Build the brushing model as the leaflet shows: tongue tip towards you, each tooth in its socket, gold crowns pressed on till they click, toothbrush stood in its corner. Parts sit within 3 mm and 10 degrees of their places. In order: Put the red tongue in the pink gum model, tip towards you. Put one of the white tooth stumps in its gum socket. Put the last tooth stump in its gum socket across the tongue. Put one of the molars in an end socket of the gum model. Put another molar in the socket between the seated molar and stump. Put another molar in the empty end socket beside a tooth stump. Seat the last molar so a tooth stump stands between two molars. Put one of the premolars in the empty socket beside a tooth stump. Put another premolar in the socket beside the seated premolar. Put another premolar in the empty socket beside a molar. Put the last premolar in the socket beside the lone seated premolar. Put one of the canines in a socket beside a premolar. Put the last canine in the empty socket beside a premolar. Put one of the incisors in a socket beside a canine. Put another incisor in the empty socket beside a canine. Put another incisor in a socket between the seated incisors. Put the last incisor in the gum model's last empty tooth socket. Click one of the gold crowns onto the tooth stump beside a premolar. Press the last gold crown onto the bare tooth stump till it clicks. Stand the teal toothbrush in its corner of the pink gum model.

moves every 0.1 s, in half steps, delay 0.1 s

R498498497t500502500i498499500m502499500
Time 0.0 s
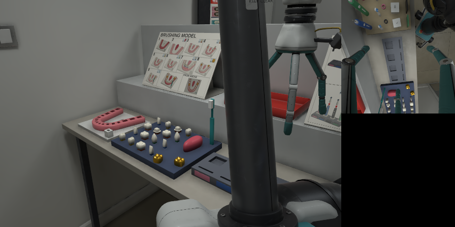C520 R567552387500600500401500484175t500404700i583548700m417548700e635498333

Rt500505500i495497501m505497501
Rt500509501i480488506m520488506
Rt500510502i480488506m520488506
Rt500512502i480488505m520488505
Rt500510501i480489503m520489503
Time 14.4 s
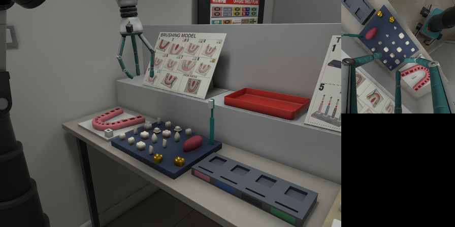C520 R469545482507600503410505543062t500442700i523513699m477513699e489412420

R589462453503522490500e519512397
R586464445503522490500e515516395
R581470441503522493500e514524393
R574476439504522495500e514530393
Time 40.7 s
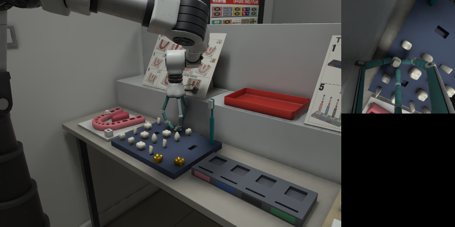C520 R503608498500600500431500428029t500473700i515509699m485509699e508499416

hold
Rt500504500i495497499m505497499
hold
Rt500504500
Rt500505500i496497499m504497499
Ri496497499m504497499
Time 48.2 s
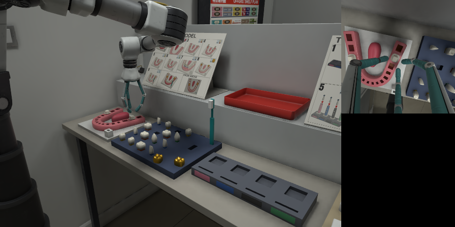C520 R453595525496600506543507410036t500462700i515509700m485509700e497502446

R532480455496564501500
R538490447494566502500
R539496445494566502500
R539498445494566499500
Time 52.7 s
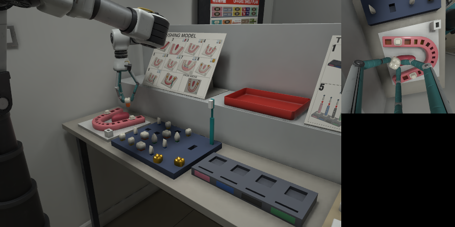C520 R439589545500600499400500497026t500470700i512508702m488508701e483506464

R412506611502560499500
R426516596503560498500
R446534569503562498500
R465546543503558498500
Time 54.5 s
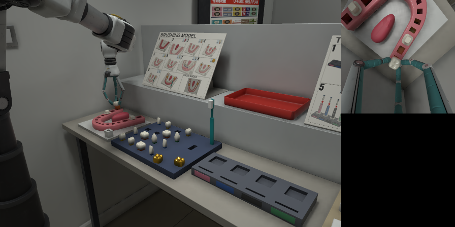C520 R422600567500600500415500552026t500470699i512508702m488508701e451509484

R497512500
R496510498
R498512497
R498510497
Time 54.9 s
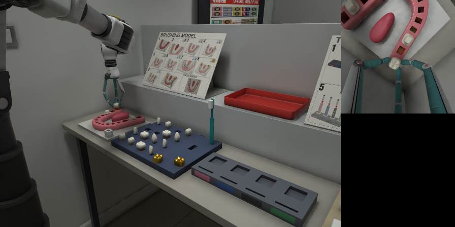C520 R422603567500600500415500552026t500470699i512508702m488508701e450510485

R499510498
R499508498
R499506498
hold
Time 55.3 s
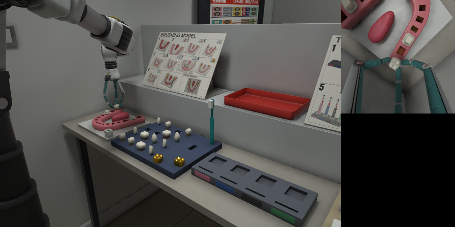C520 R422605567500600500415500552026t500470699i512508702m488508701e449511484

hold
hold
Rt500495500i504502500m496502500
Ri503502499m497502499
Rt500494500
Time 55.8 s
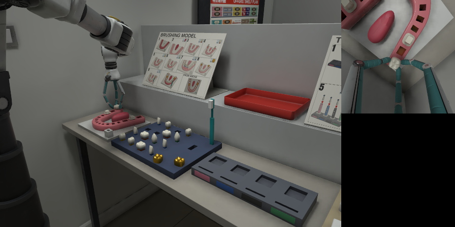C520 R422605567500600500415500552029t500468699i513509701m487509701e449511484

Rt500494500i503502499m497502499
Ri503501500m497501500
Rt500498500i502500499
Rm499499499
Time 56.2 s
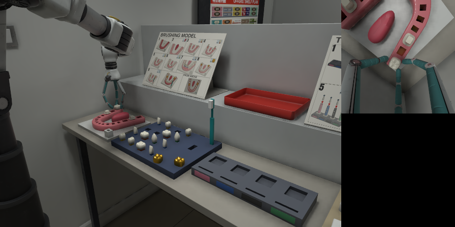C520 R422605567500600500415500552039t500461699i517510700m483511700e449511484

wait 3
R496484498
R498468497
R501444492502494499500
R508432480500486500500
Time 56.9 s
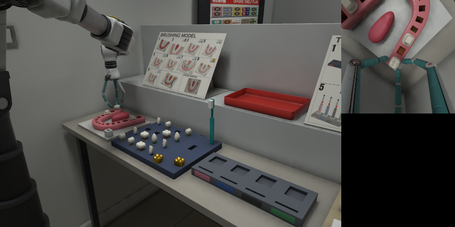C520 R422604567500600500415500552039t500462699i517510700m483510699e450511484

R525436450500472500500
R542452415500458500500
R559472383500448500500
R566486363498444501500
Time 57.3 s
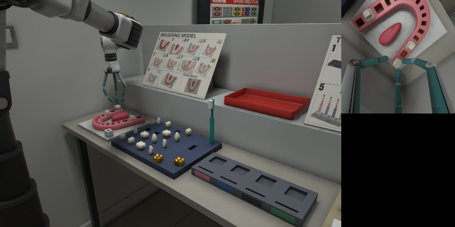C520 R426594561501600501409500541039t500462699i517510700m483510699e462508479

R570496355498444501500
R571498352497444500500
R571498352497442500500
R571498352497442500500
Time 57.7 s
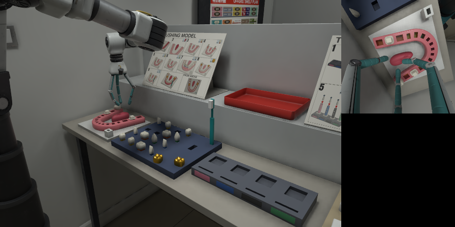C520 R438592538500600502400500509039t500462699i517510700m483510699e484508462

R572498354497442500500e588472372
R572498354497444500500e580464368
R572498354497444500500e570460365
R572498354497444500500e561458359
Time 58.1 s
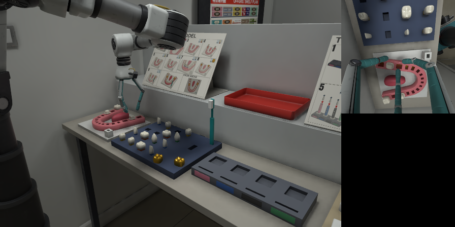C520 R451592514501600502403501476039t500462699i517510700m483510699e499504441

R568502359497444500500e549456360
R562510371497444500500
R546534400498444501500
R532556432498448501500
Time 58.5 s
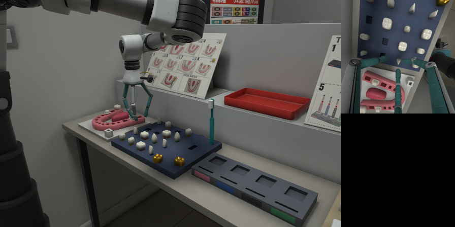C520 R463593491501600501416501446039t500462699i517510700m483510699e509497418

R516568464498464501500
R507568483
R501554494
R498538497
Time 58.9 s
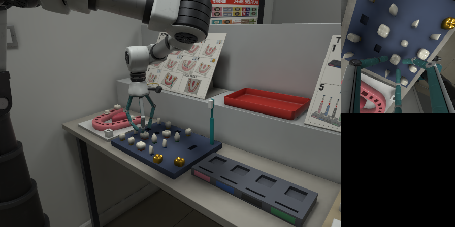C520 R467603482499600500430500428039t500462699i517510700m483510699e509498411

R496520498
R497508500
hold
hold
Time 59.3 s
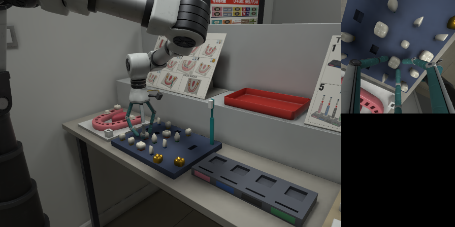C520 R467609482499600500431500428039t500462699i517510700m483510699e509500412

hold
Rt500505500i498498501m503499501
hold
Rt500505500i498498501
Rt500505500i497498500m503498500
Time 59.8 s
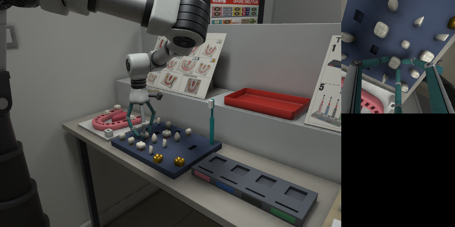C520 R467609482500600500431500428033t500466699i515508700m485509700e509500412

Rt500505500i496498500m503498500
Rt500505500i496498500m503498500
Rt500505500i496498500m503497500
Rt500505500i495497499
Rt500506499
Rt500508499
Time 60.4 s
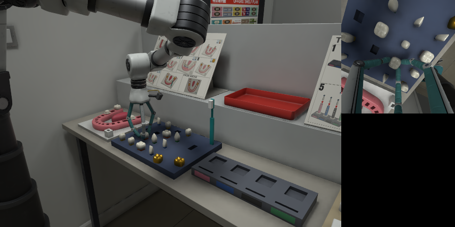C520 R467609482500600500431500428028t500469700i513508701m488508701e509500412

hold
hold
R496484498
R496466498
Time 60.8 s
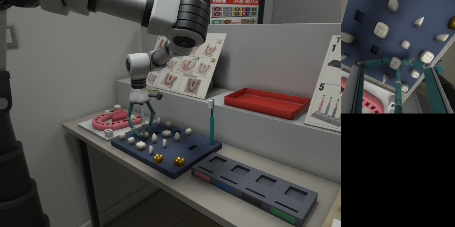C520 R468609482500600500431500428027t500470700i513508701m487508701e509500412

R496438501500510500500
R490418507500524500500
R473408534499538498500
R452412567499546498500e495496561
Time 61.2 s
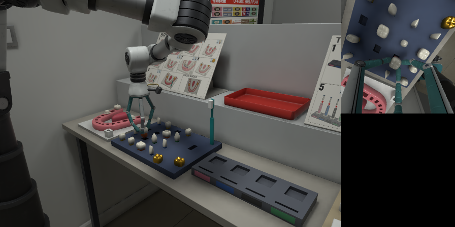C520 R467601482500600501427500431027t500471700i512509702m487508701e510497410

R431436602500550500500e481512603
R418462626500554500500
R409482637500554500500
R405492641500554500500
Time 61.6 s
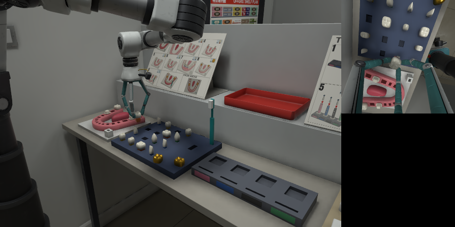C520 R458590496500600500411500454027t500471700i512509702m487508701e507498425

R403496642500554500500
R403496642502554499500
R404496644502554499500
R403496642502554499500
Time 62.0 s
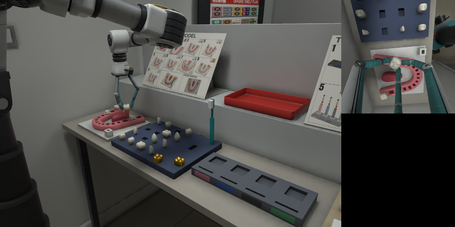C520 R442589520500600500401500484027t500471700i512509702m487508701e494505450

R405496638502554499500
R410498632502554499500
R420506618503554498500
R432516601503554498500
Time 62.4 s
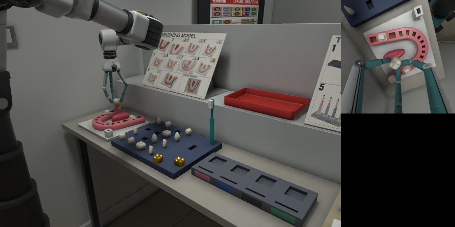C520 R427589544500600499401500515027t500471700i512509702m487508701e475508470

R450534571504554499500
R468546545503550500500
R484548522503536500500
R491538509
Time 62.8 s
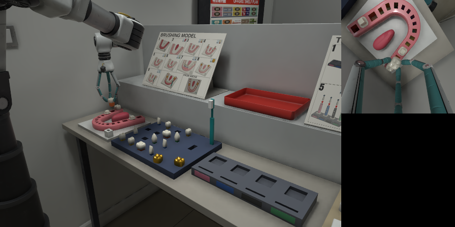C520 R418594558500600499411501545027t500471700i512509702m487508701e460509480

R497522502
hold
hold
hold
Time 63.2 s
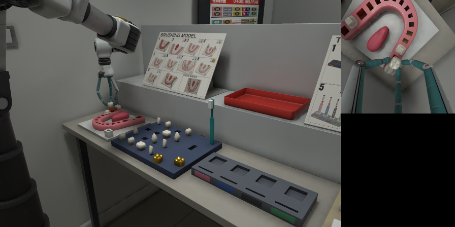C520 R417599560500600500415500552027t500471700i512509702m487508701e457512481

hold
R498498497
R500502497
R500506497
R500508497
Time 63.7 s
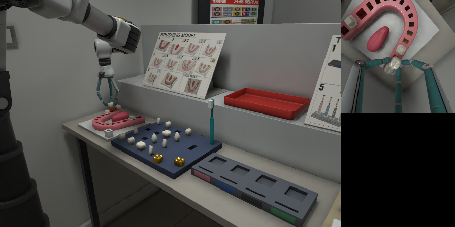C520 R417599560500600501415500552027t500471700i512509702m487508701e457512481

R499510498
R499510498
R499512498
R497512500
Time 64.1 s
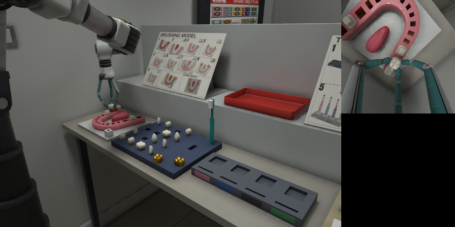C520 R417602559500600500415500552027t500471700i512509702m487508701e457513480

R497512500
R497510500
R498510497
R498510497
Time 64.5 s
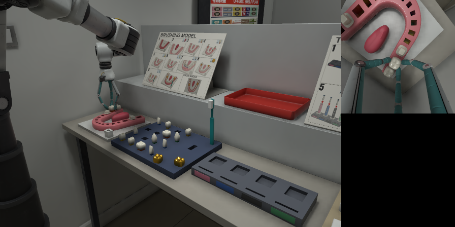C520 R417604559500600500415500552027t500471700i512509702m487508701e456514480

R498508497
R497504500
hold
hold
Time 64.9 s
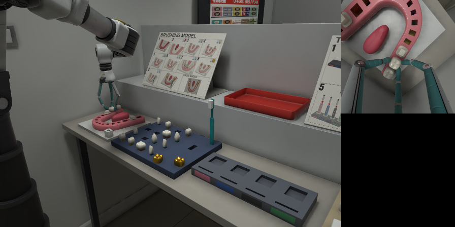C520 R417605559500600500415500552027t500471700i512509701m487508701e456514480

hold
Rt500495500i504502500m496502500
hold
Rt500495500
Rt500495500m499501500
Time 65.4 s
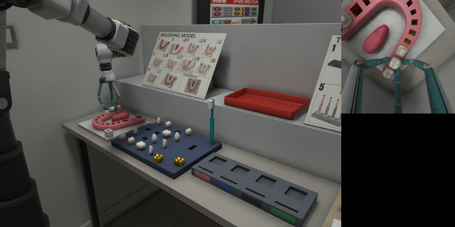C520 R417605559500600501415500552033t500467700i515510701m485510701e456514480

Ri501499499m500500499
Rt500496499i501500499m499500499
Rt500498499m499500499
Rt500500499i501500499m499500499
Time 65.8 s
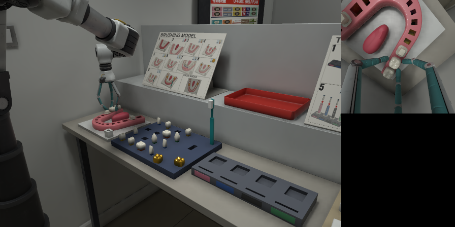C520 R417605559500600501415500552038t500462700i516510701m484510701e456514480

hold
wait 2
R498484497
R499466496
R504442492499494498500
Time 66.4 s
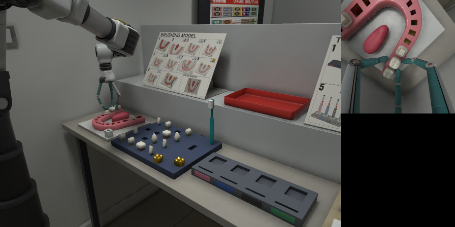C520 R417604559500600501415500552039t500462699i517510700m483510700e456514480

R516428481499484498500
R542434452500470500500
R571454421498458501500
R597474395498450501500
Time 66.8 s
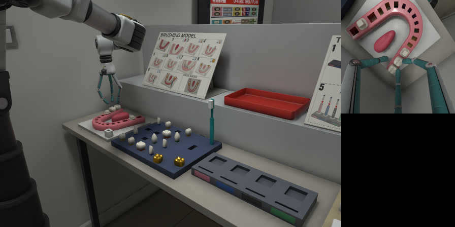C520 R422594555501600501410500543039t500462699i517510700m483510700e463510478

R609488381498446501500
R613494376497444500500
R614496375497444500500
R614496375497444500500
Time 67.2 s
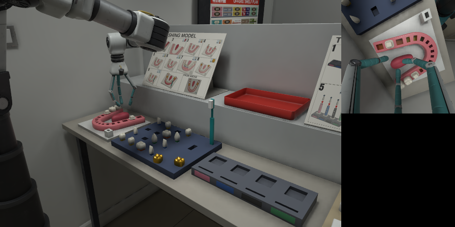C520 R440592536500600501401500513039t500462699i517510700m483510700e483509462

R614496375497444500500
R614498375497444500500e581462367
R614498375498444501500e572456364
R614498375500444500500
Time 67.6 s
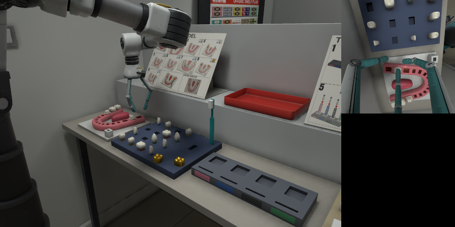C520 R460592515500600500402501480039t500462699i517510700m483510700e499504441

R614496375500446500500
R611498377499446498500
R604506385497444500500
R583528407497444500500
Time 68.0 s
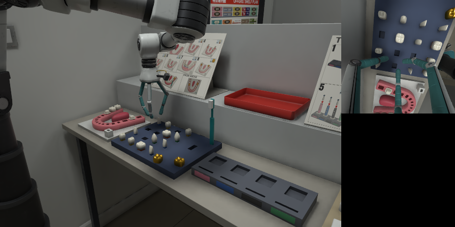C520 R480592495501600501413501451039t500462699i517510700m483510700e509496417

R561552434500446500500
R533568461500462500500
R514570482
R503558493499492498500
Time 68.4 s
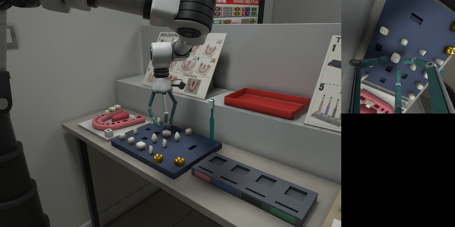C520 R490601484500600500430500429039t500462699i517510700m483510700e511493405

R498542497
R499522498
hold
hold
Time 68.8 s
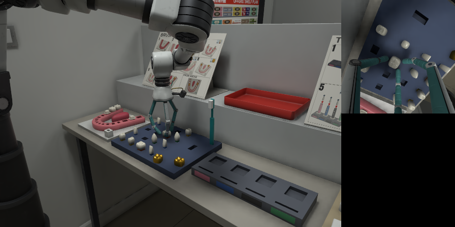C520 R491608484500600500431500428039t500462699i517510700m483510700e510497406

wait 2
Rt500504501i498498501m502498501
hold
Rt500505500i497498501m503498501
Rt500506500i496498500m504498500
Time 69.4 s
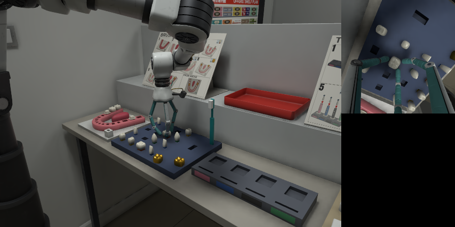C520 R491608484501600500431500428035t500465700i516509701m484509701e510497406

Rt500506500i496498500m504498500
Rt500505500i495498500m505498500
Rt500507499i495497499m505497499
Rt500508499
Rm503497499
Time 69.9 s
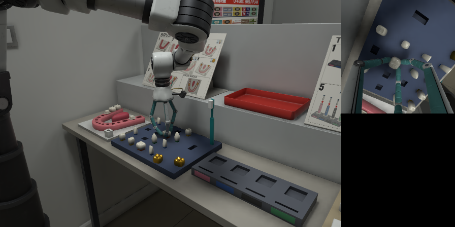C520 R491608484501600500431500428027t500470700i513508701m488508701e510497406

Rt500508498m502497499
hold
hold
R496484498
R496466498500498500500
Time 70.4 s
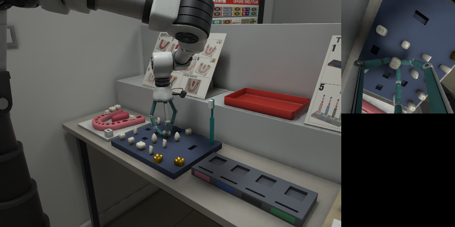C520 R491608484501600500431500428027t500471700i512508701m488508701e510497406

R496440501500486500500
R490420507500470500500
R478410531500452500500
R459412559500440500500
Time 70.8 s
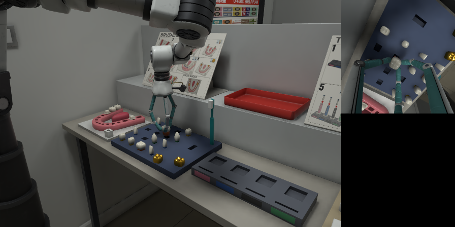C520 R490601484501600500436500423027t500472700i512509701m487509701e511494405

R440434591500432500500e493504582
R423460612498430501500e483516613
R414480627500428500500
R413490632500430500500
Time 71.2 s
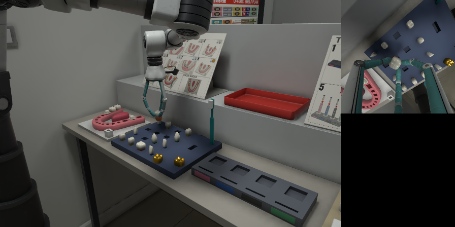C520 R482589497500600500468500405027t500472700i512509701m487509701e510494416

R415494628502430499500
R420498618500430500500
R428506604502430499500
R439518589502430499500
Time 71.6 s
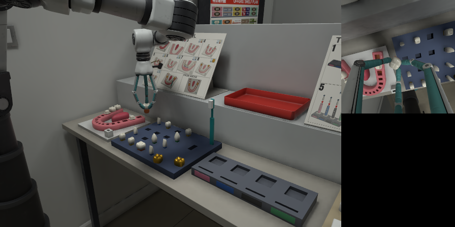C520 R468589519500600500508500400027t500472700i512509701m487509701e502498439

R455532565502430499500
R472544540502434499500
R484544519502452499500
R492536506
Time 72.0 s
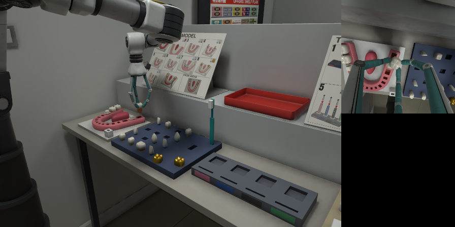C520 R460593531500600499547499412027t500472700i512509701m487509701e494501452

R496520501
hold
R497502500501500502500
hold
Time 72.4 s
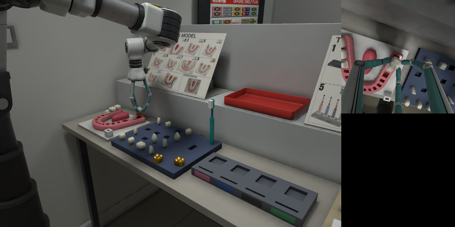C520 R459598532501600500557500418027t500472700i512509701m487509701e493503453

R499498498
hold
R499498498
R499500498
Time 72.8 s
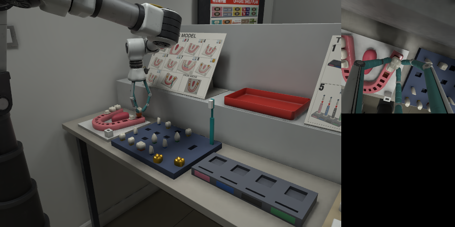C520 R459599532500600500556500417027t500472700i512509701m487509701e493504453

R499504498
R499508498
R497510500
R497512500
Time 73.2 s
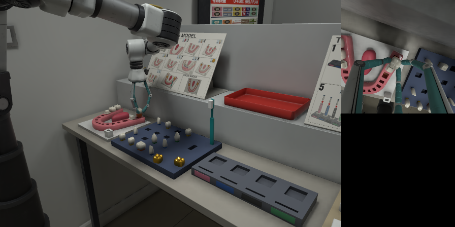C520 R460600532500600500556500417027t500472700i512509701m487509701e493504452

R497512500
R496512498
R498510497
R499510498
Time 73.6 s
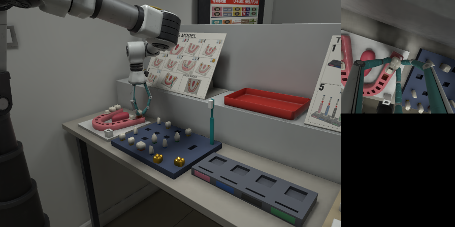C520 R459602532500600500557500417027t500471700i512509701m487509701e492505453

R499510498
R499512498
hold
R498504497
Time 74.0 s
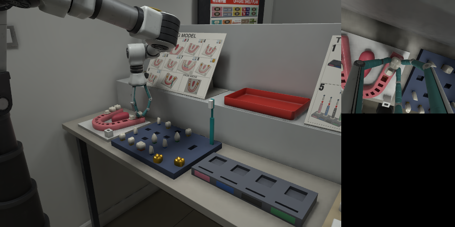C520 R459604532500600500556500417027t500471700i512509701m487509701e492506453

hold
hold
hold
Rt500495500i504502500m496502500
